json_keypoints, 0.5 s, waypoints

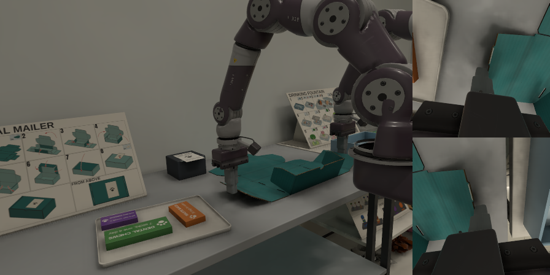R 459 -270 841, 1 0 -100, 4 -100 0, 0. L 437 277 841, 0 0 -100, 4 -100 0, 0. Base. Camera -199 715 1153, 85 -49 -20, -51 -86 -7
{"right": {"points": [457.8, -270.1, 961.2, 458.5, -260.2, 841.2, 459.3, -280.2, 841.3]}, "left": {"points": [436.4, 278.0, 961.5, 437.1, 267.4, 841.5, 436.2, 287.4, 841.4]}, "base": [0.0, 0.0, 0.000]}

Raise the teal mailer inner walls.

{"right": {"points": [458.2, -269.3, 1004.5, 458.1, -247.5, 886.1, 458.9, -267.4, 884.1]}, "left": {"points": [435.5, 277.0, 1003.9, 436.9, 254.8, 885.5, 436.0, 274.6, 883.5]}, "base": [-0.2, 0.0, 0.000]}
